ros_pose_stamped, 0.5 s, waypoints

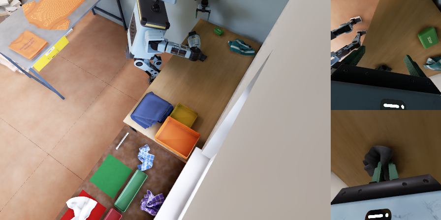R 456 -166 27, 19 -36 -92, -44 80 -40, 16. L 573 149 181, -9 -23 -97, 93 -38 0, 110. Base. Camera -30 -1452 1725, 4 39 -92, 99 -17 -3
right_pose: {position: {x: 0.4564, y: -0.1656, z: 0.0269}, orientation: {x: -0.241, y: 0.948, z: -0.200, w: 0.048}}
right_gripper: {position: 0.0155}
left_pose: {position: {x: 0.5733, y: 0.1493, z: 0.1806}, orientation: {x: 0.824, y: 0.553, z: -0.102, w: 0.069}}
left_gripper: {position: 0.1100}
base: {forward: 0.0000, left: 0.0000, turn_left: 0.000}

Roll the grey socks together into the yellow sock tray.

right_pose: {position: {x: 0.4581, y: -0.1679, z: 0.0269}, orientation: {x: -0.241, y: 0.946, z: -0.209, w: 0.052}}
right_gripper: {position: 0.0057}
left_pose: {position: {x: 0.5732, y: 0.1497, z: 0.1804}, orientation: {x: 0.821, y: 0.557, z: -0.100, w: 0.069}}
base: {forward: 0.0000, left: -0.0001, turn_left: 0.000}
